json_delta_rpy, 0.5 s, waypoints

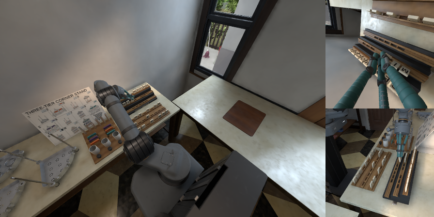R 714 -135 145, 6 -63 -77, -82 40 -40, 10. Base. Camera -1 118 824, 49 -42 -76, -65 -76 0

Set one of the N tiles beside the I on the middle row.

{"arm": {"position": {"x": 25.9, "y": -1.4, "z": -16.1}, "rotation": {"roll": 0.6, "pitch": -1.2, "yaw": 0.4}, "grip": 0.06}, "base": {"forward": 0.1, "left": 0.1, "turn_left": 0.0}}
